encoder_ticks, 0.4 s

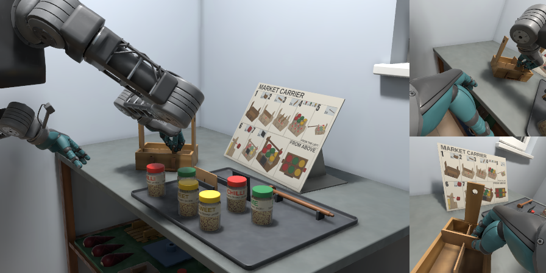R joints 44 38 -80 112 6 -101 143, 498 -168 76, 40 12 -91, 40 -91 5, 0, tips 15 38 124, 24 51 126, 6 53 125, -10 43 56. L joints -2 16 -90 122 -51 -98 141, 193 -81 84, 40 -56 -72, -71 -69 15, 96, tips 15 12 123, 21 -106 124, 4 -106 125, -13 -107 122. Torso joints 430. Base. Camera -543 -1120 474, 76 60 -25, 62 -78 0
2547,2485,1143,3319,2120,897,3676,0,15,38,124,24,51,126,6,53,125,-10,43,56,2024,2231,1027,3438,1469,931,3647,96,15,12,123,21,-106,124,4,-106,125,-13,-107,122,430,0,0,2048

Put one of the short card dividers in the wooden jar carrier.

2539,2481,1139,3304,2111,910,3681,0,16,49,121,22,46,124,6,49,123,-10,43,56,2024,2231,1027,3438,1469,931,3647,96,15,12,123,21,-106,124,4,-106,125,-13,-107,122,430,0,0,2048
